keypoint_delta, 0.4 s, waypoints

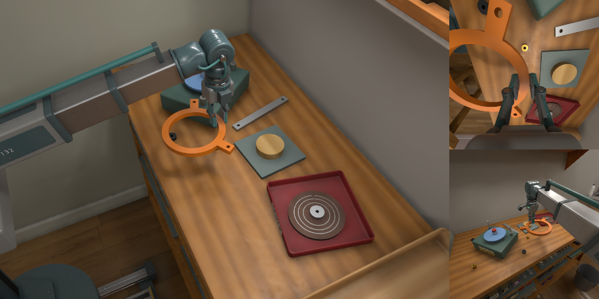R -23 758 787, 0 100 0, 87 0 49, 20. Base. Camera 916, -1 75 66, 100 1 0

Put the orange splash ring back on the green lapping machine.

R509432603515500518486500480 B500500500
